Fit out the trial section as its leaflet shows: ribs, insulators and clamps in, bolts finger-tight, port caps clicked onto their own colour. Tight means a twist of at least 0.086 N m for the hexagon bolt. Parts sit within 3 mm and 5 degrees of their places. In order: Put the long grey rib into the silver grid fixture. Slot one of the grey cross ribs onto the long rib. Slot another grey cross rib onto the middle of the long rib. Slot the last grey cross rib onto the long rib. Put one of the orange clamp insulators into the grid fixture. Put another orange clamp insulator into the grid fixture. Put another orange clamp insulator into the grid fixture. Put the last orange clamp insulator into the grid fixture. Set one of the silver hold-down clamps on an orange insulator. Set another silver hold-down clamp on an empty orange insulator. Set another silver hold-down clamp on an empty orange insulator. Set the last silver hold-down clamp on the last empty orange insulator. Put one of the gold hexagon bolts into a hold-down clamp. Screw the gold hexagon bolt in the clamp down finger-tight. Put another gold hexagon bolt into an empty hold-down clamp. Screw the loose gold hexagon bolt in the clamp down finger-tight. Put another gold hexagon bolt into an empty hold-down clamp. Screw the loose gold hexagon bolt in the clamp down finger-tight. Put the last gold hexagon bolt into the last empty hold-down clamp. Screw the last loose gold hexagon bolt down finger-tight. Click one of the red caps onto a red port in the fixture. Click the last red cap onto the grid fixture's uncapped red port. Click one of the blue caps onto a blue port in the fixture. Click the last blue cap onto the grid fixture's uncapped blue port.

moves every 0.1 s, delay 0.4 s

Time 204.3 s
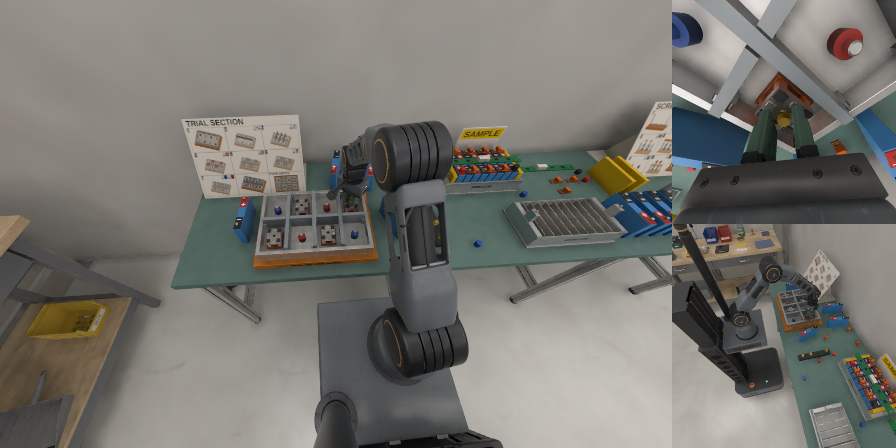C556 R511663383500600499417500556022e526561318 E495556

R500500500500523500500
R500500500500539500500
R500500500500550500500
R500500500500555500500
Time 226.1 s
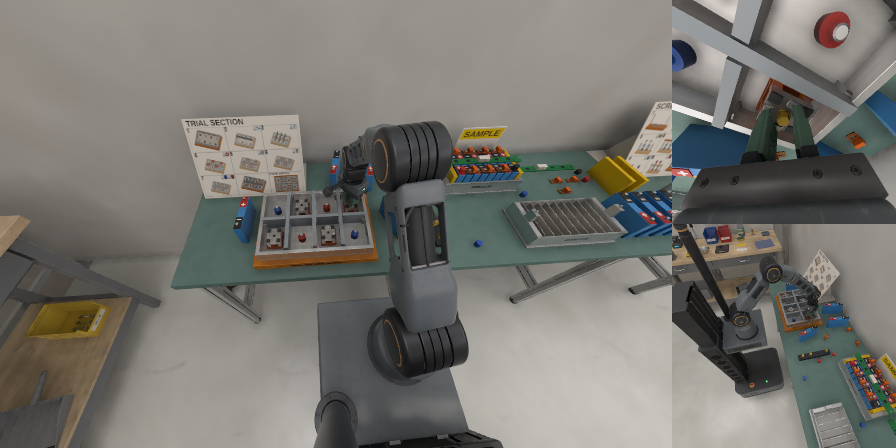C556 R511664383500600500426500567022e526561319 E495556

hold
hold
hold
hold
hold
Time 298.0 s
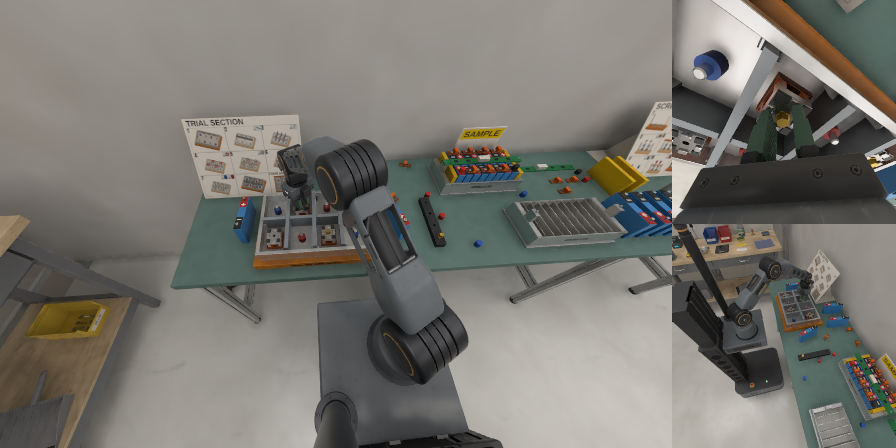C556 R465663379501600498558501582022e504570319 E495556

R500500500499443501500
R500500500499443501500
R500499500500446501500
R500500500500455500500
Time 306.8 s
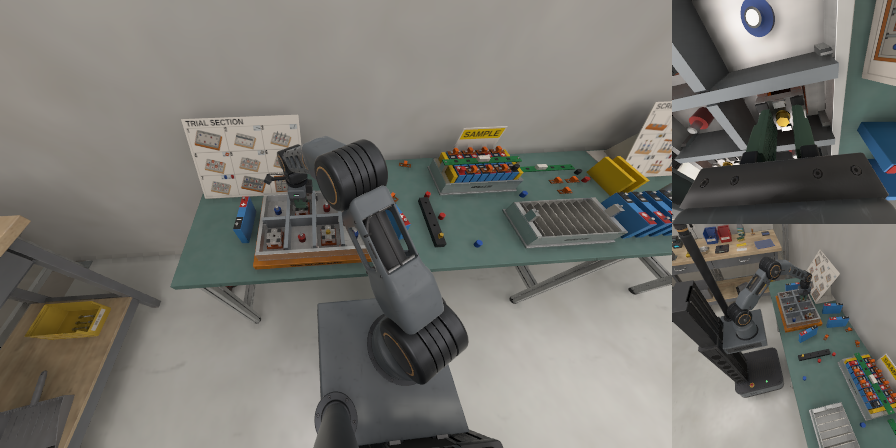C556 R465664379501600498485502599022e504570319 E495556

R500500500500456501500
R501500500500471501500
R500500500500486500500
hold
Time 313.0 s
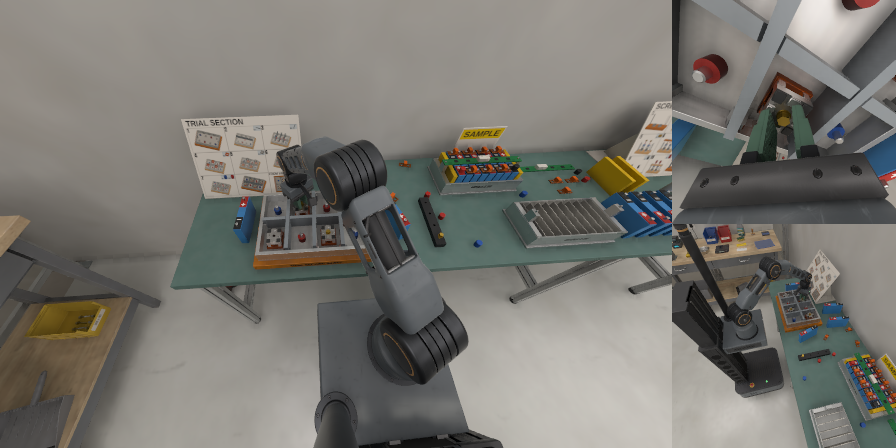C556 R465664379501600498432499427022e504570319 E495556

R500500500499445501500
R500500500500443501500
R500500500500443501500
R500500500499443501500
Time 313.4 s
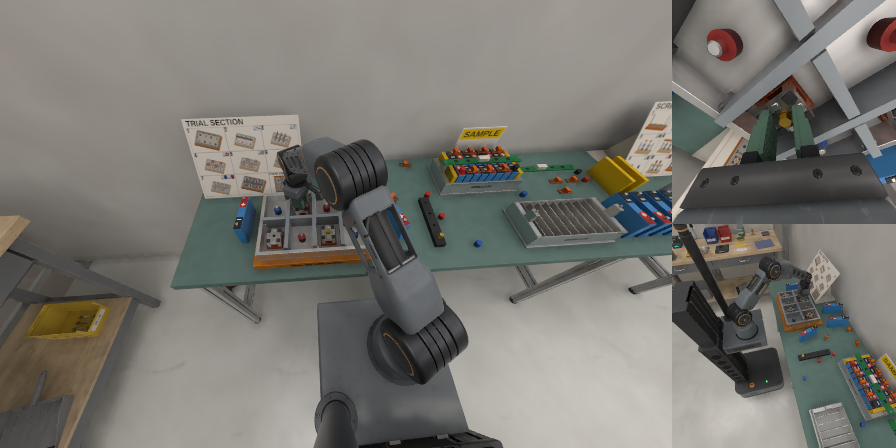C556 R465664379502600498468499405022e504570319 E495556

R500499500499442500500
R500500500499442500500
R500500500499442501500
R500500500499443501500
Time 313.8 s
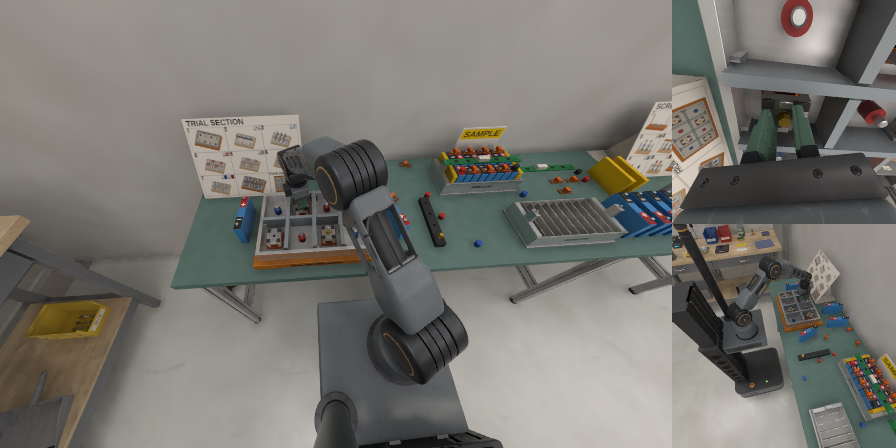C556 R465664379501600499546498411022e504570319 E495556

R500500500500443501500
R500500500500443501500
R501500500499442501500
R501500500499442500500
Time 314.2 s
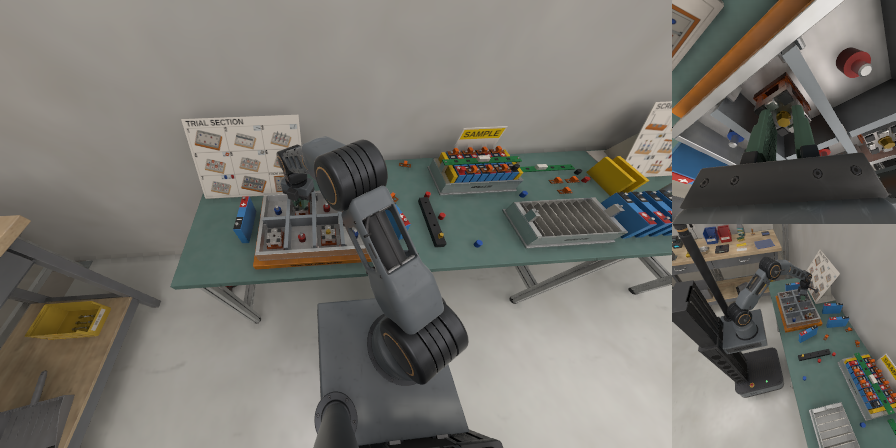C556 R465664379501600498597498475022e504570319 E495556

R500500500499442500500
R499500500499443501500
R500500500499443501500
R501500500500443501500
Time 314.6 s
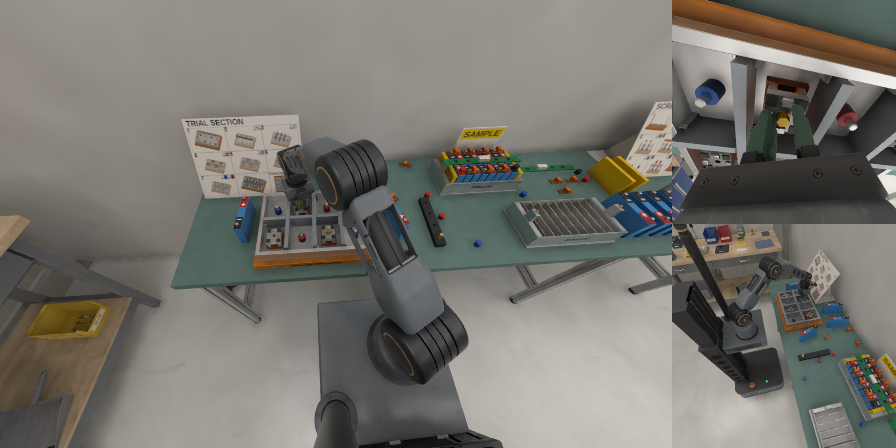C556 R465664379501600498583500555022e504570319 E495556

R500499500500443501500
R500499500499442501500
R500500500499442501500
R500501500500443501500
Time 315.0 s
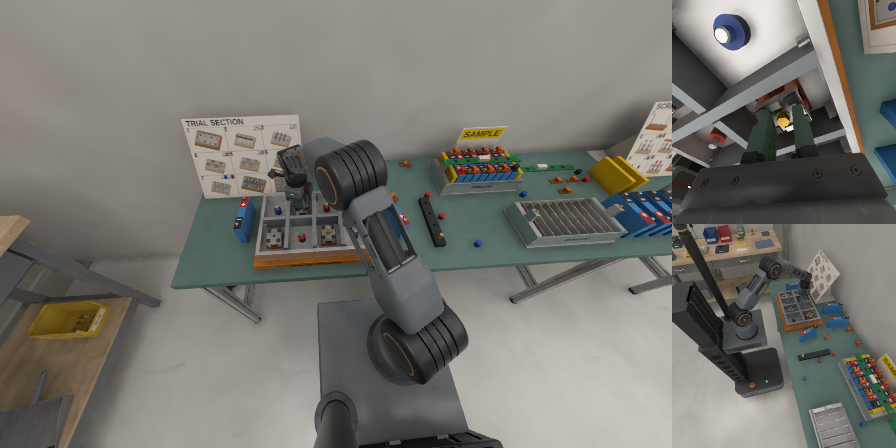C556 R465664379501600498515502599022e504570319 E495556

R500500500500449501500
R500499500500457500500
R500499500500472500500
R500500500500488500500
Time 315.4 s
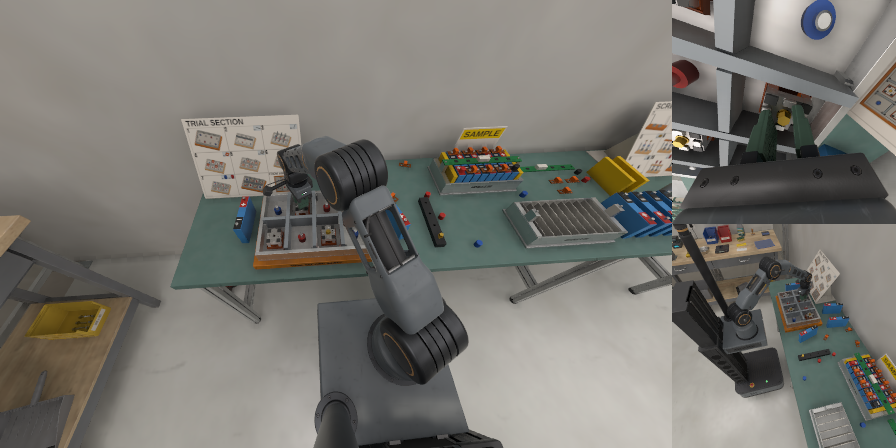C556 R465664379501600498436503577022e504570319 E495556

hold
R500500500500500500478
R500500500
hold
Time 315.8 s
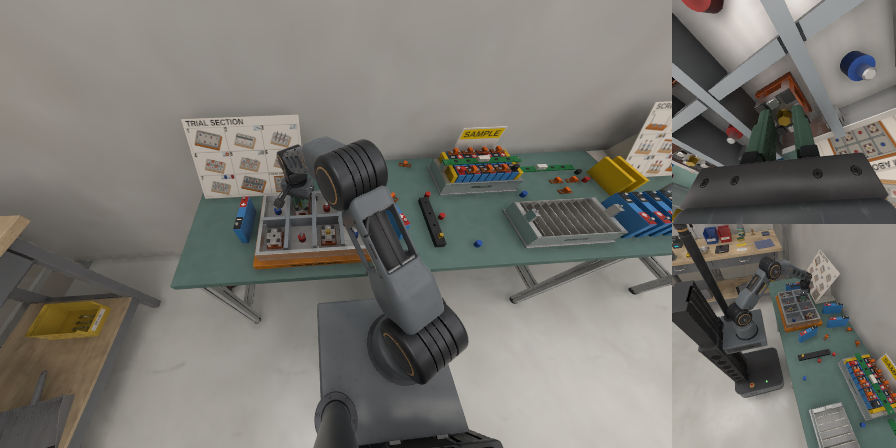C556 R465664379501600498404502526022e504570318 E495556

hold
hold
hold
hold
R501500500500508500500
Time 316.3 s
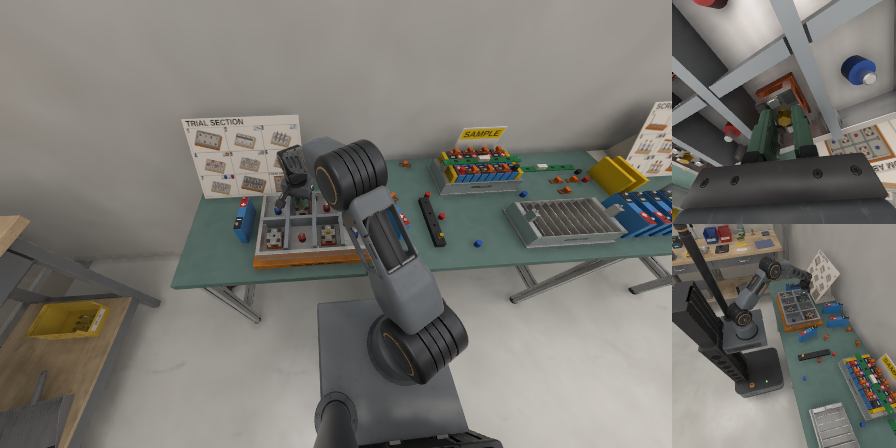C556 R465664379501600498403502524016e504570319 E495556

R501500500500521500500
R501500500500535500500
R501500500500548499500
R500500500501555499500
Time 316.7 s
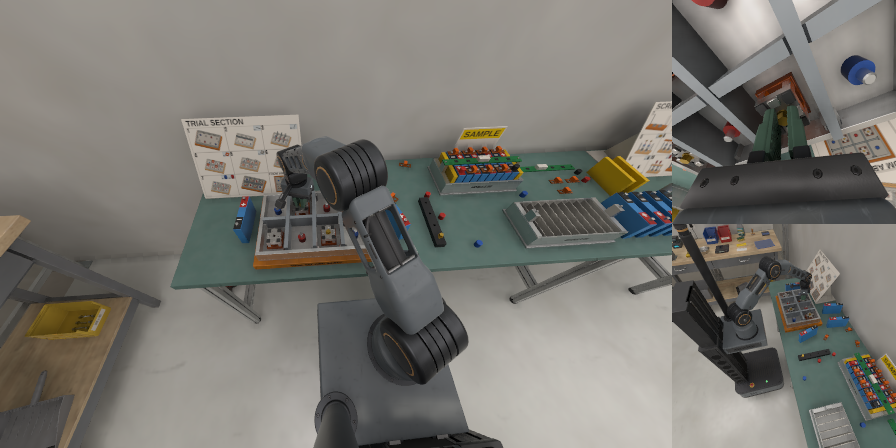C556 R465664379501600498403502525012e504570319 E495556

R500500500501557499500
R500500500501557499500
R500500501500558499500
R500500501500558499500
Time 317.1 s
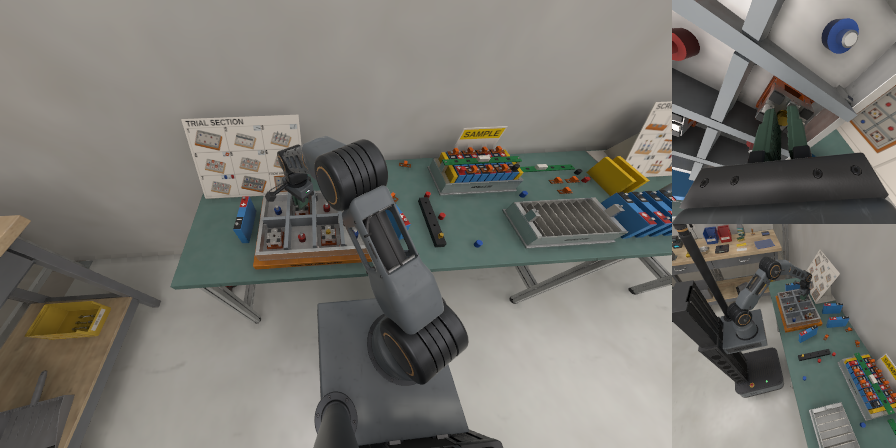C556 R465664379501600498432502573012e504570319 E495556

R500500501501557499500
R500500501501557499500
R500500501501558499500
R500500501501558499500
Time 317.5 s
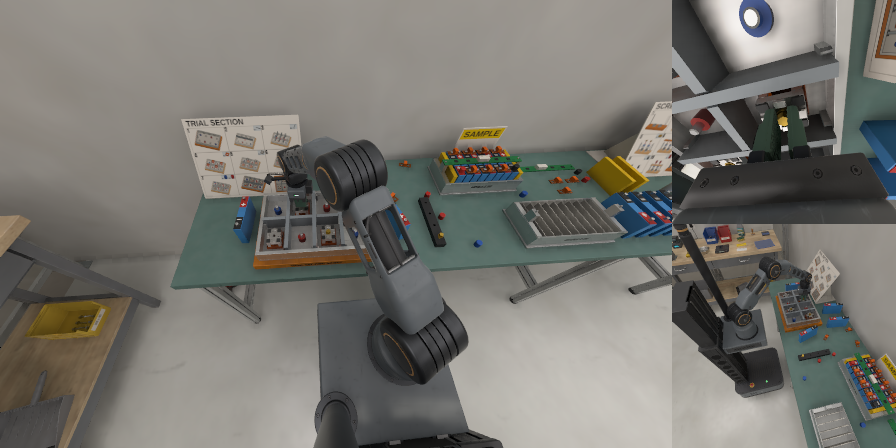C556 R465664379502600498509502600012e504570319 E495556

R500500502502558499500
R501500502502557499500
R501499502501557499500
R501499502501558499500
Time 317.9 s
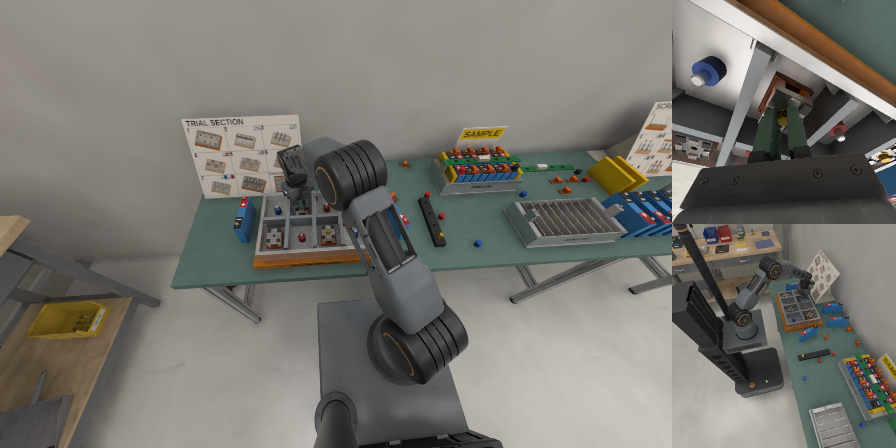C556 R465664379502600497580500561012e504570319 E495556

R501499502501558499500
R501499502502558499500
R501499502502558499500
R501499501501557499500
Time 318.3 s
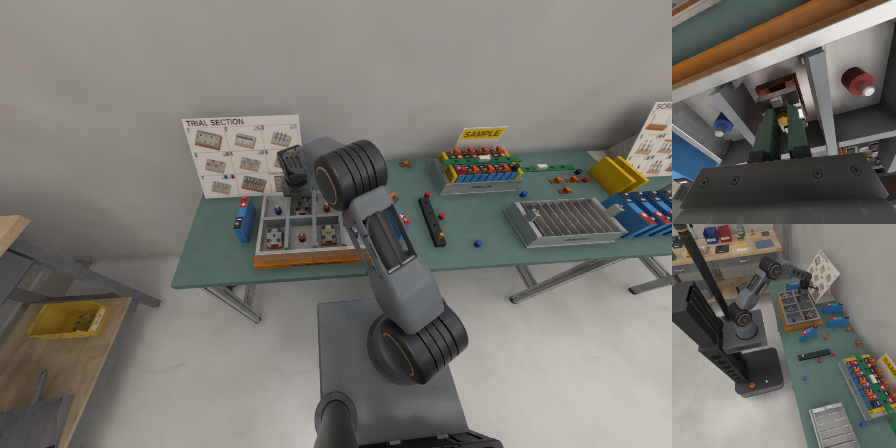C556 R465664379501600497598498482012e504570319 E495556

R502499501501557499500
R502499501501551499500
R502499501501541499500
R502499501500534499500
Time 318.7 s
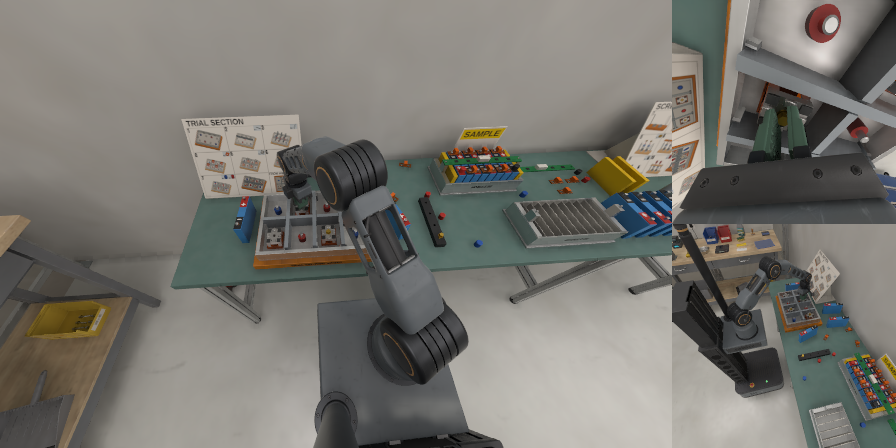C556 R465664379501600498552498415012e504570319 E495556

R502499501500532499500
R502499501501529499500
R502499501501523499500
R502499501500515499500
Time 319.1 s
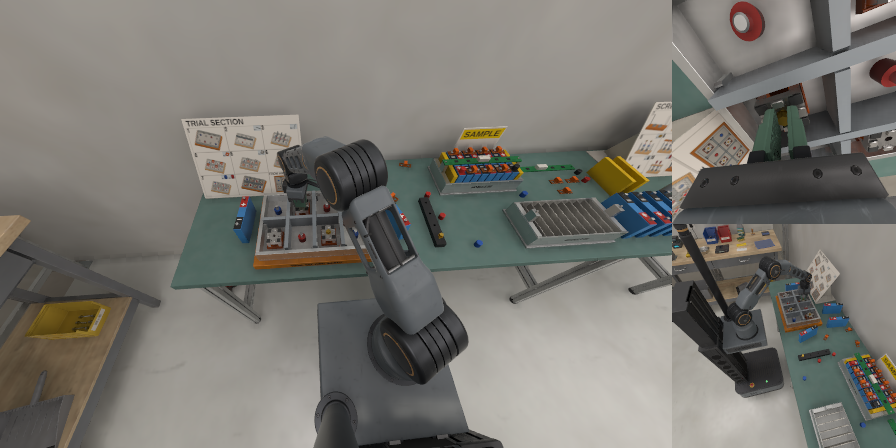C556 R465664379501600498487498401012e504570319 E495556

hold
hold
R501500500500500500500
hold
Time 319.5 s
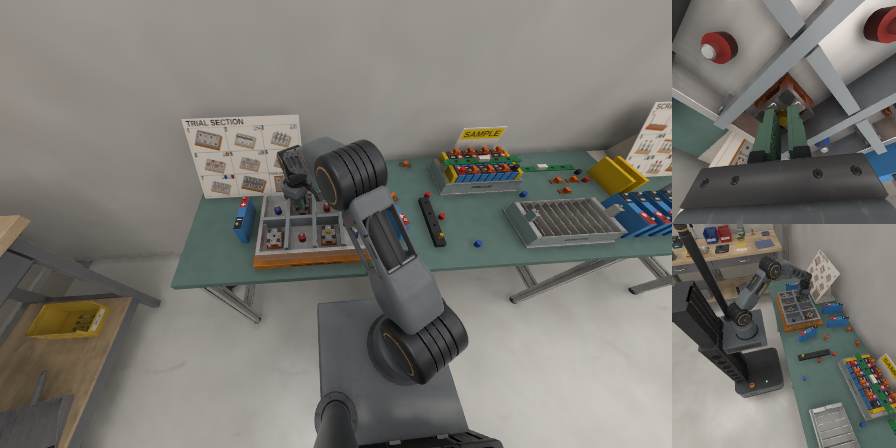C556 R465664379501600498452499412012e504570319 E495556

hold
hold
hold
R500500500
hold
hold
hold
R500500500500500500512
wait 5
R501497500
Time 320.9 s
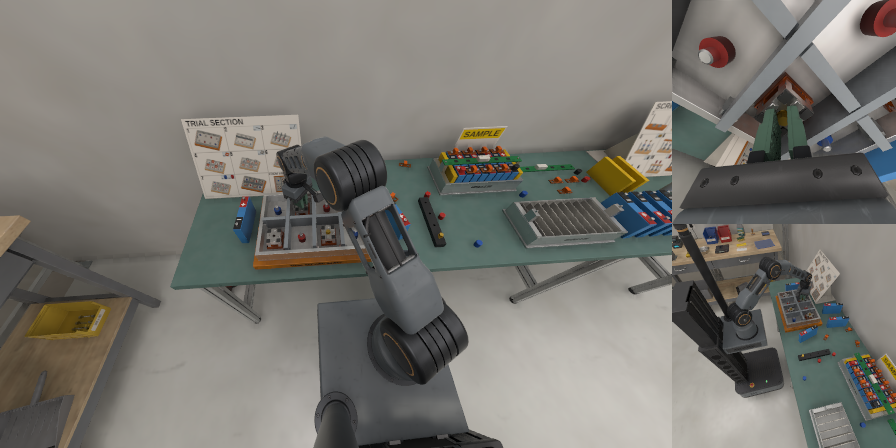C556 R465664379501600498449499414012e504571319 E495556

R504487500501499500500
R511478499501496500506
R526475495500488500500
R540478491500479500500
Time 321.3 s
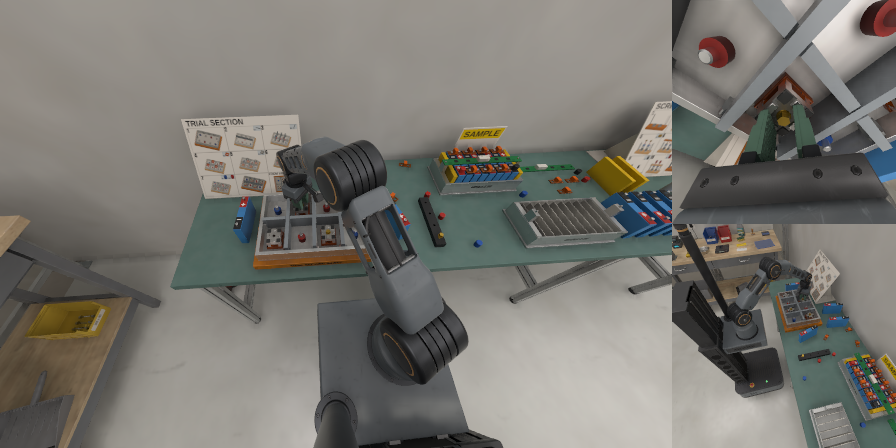C556 R465664379501600498449499414024e504571319 E495556

R550485489500474500500
R554492488500472500500
R556497488500471499500
R556499487500471499500
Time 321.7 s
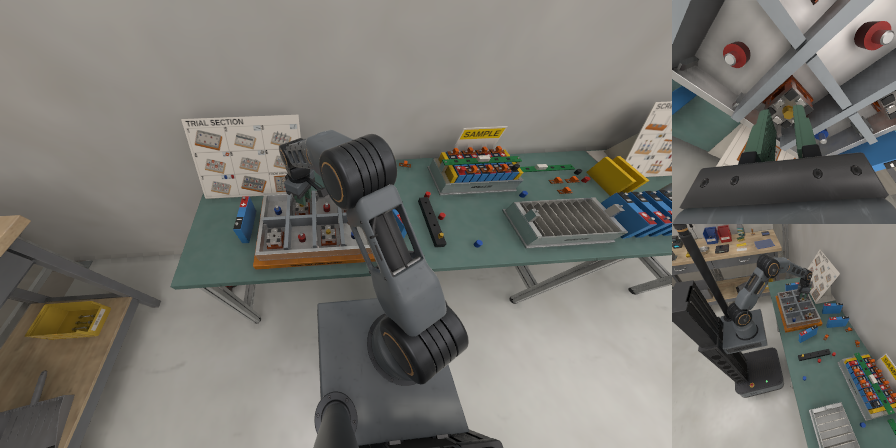C556 R470657378501600499456499410024e508565316 E495556

R556500487500471499500
R555500488499472500500
R555500488499472500500
R555500488500471499500
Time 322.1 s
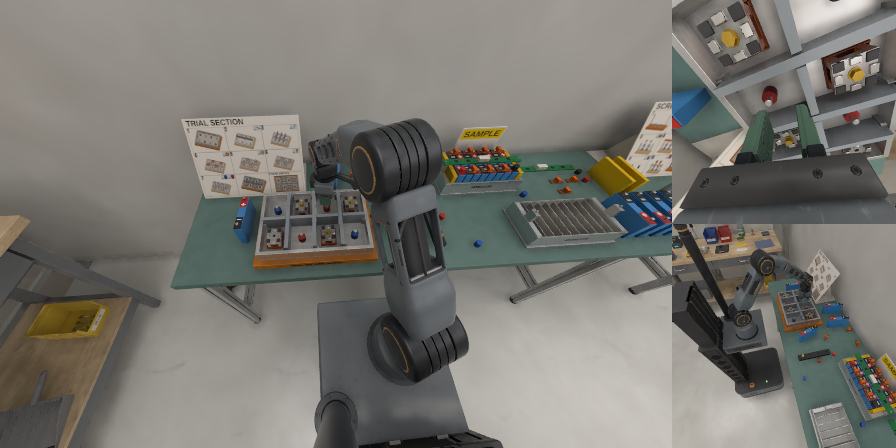C556 R492652374501600500494500400030e519555309 E495556

R556500488500471499500
R556500488500471499500
R556500488500471499500
R555499488500471499500
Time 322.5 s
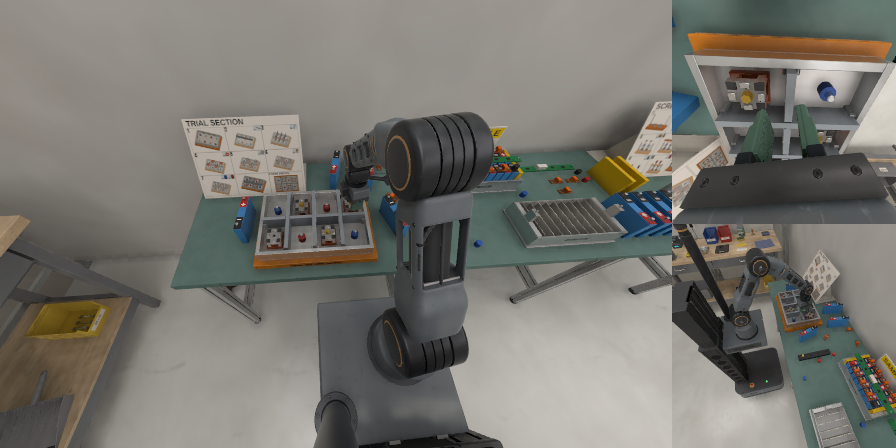C556 R515652369501600500535499406030e529549304 E495556

R556499488499471500500
R556500488499471500500
R556501488499471499500
R556502488500471499500
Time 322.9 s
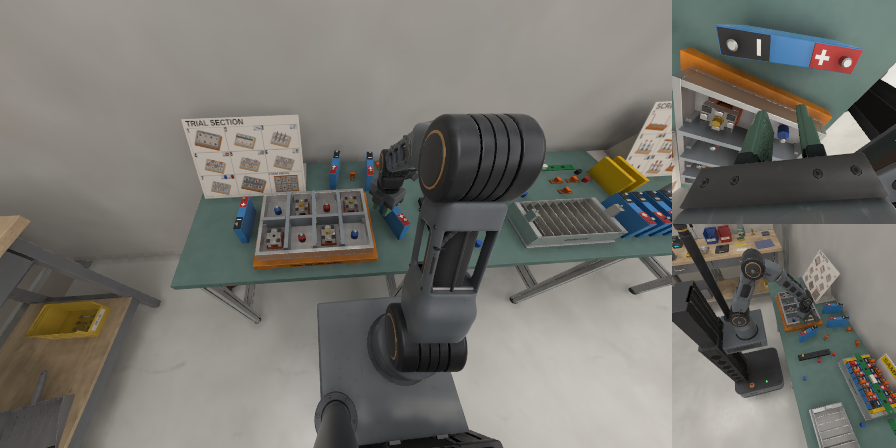C556 R538652364501600501571500429030e538546300 E495556

R556504488500472499500
R554509489500473499500
R548518490499475499500
R540525492499479499500
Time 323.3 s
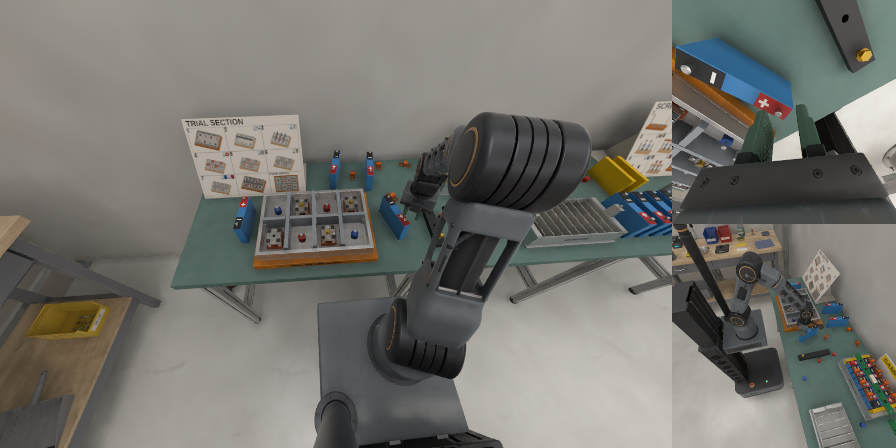C556 R562652359500600500594500465030e546546297 E495556

R526526496500487499500
R511522498500495500500
R503512500
R501504501500500499500
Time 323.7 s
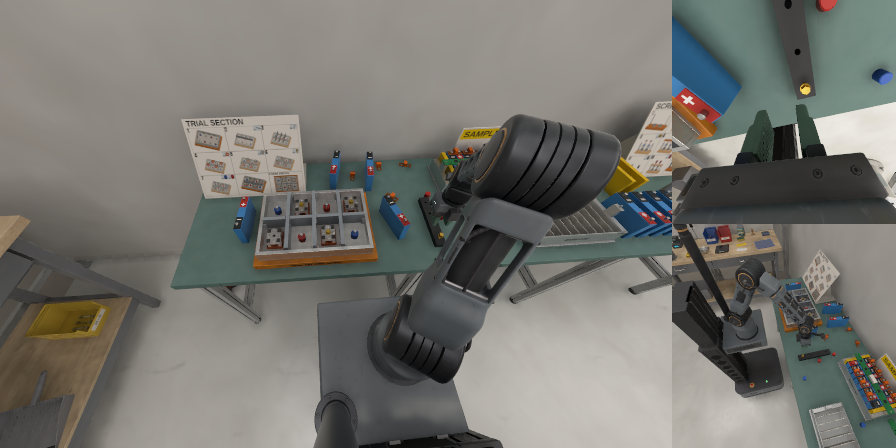C556 R584656354500600500600500503030e555548299 E495556

hold
hold
R499506500500503500500
R498513500500506500500
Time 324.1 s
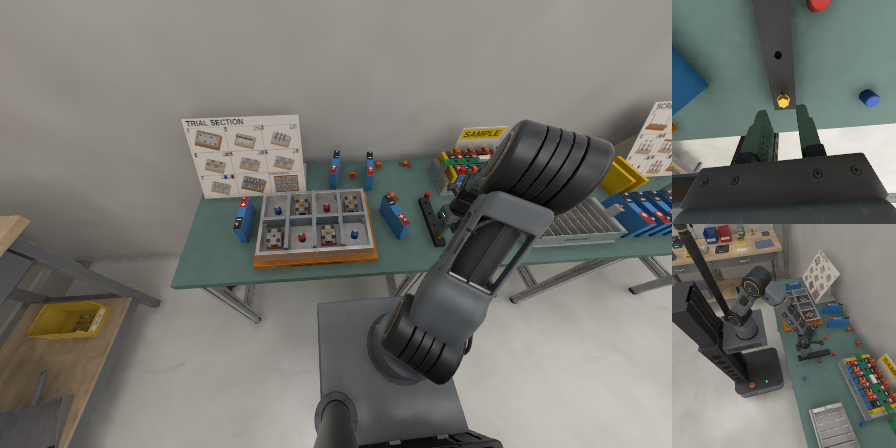C556 R590665353500600500599500515030e561553303 E495556

R498517500500506501500
R499517501
R500514500
R500511500
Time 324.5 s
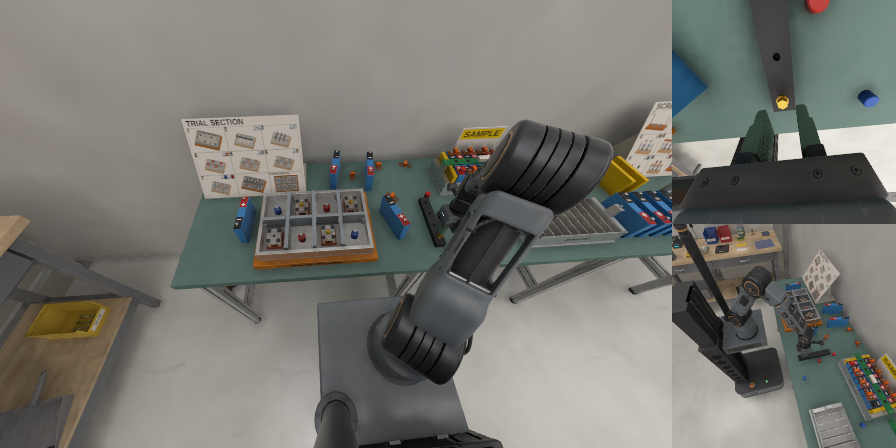C556 R590665353501600500599499514030e561553304 E495556

R500506500
hold
hold
R500500500500500500470
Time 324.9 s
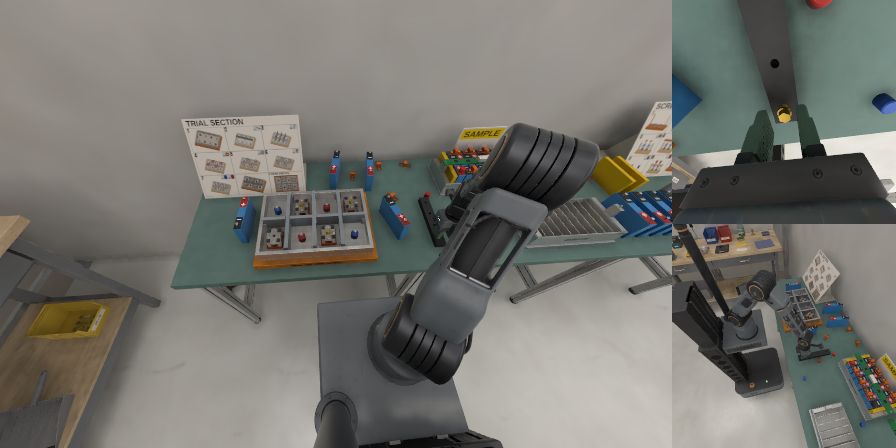C556 R590672353500600500600500508030e563556307 E495556

hold
hold
hold
hold
hold
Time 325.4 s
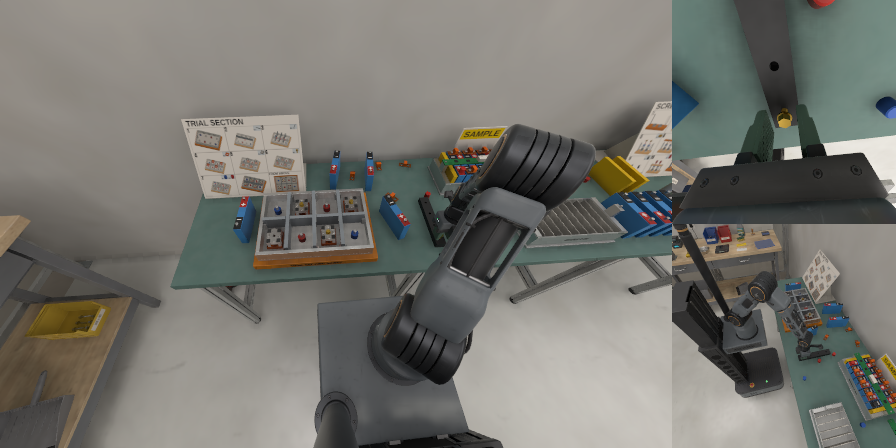C556 R590674353500600500600500508030e564557308 E495556

hold
hold
R500489500
R500476500
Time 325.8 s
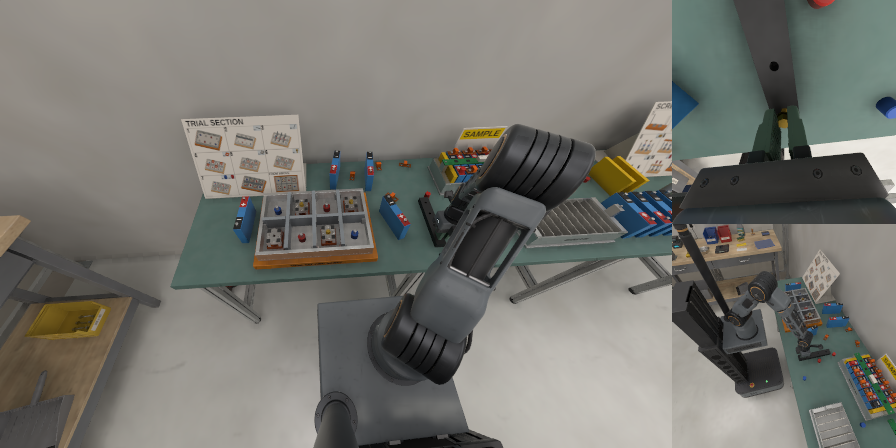C556 R590674353500600500600500508012e564557308 E495556

R499461499
R496452500500498500500
R484451500499492500500
R471456499499485500500
R458468498500479500500
